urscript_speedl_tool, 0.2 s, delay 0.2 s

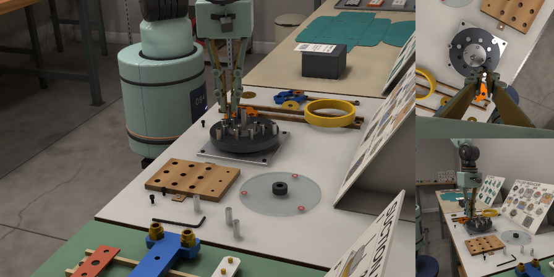R 19 496 1227, -1 100 2, -99 -1 13, 10. Base. Camera 1413, -3 43 90, 100 6 0

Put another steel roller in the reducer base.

speedl(in_tool([0.000, 0.000, 0.000, 0.01, 0.00, -0.01]), a=5)
rq_move(255)
set_base([0.000, 0.000, 0.00])
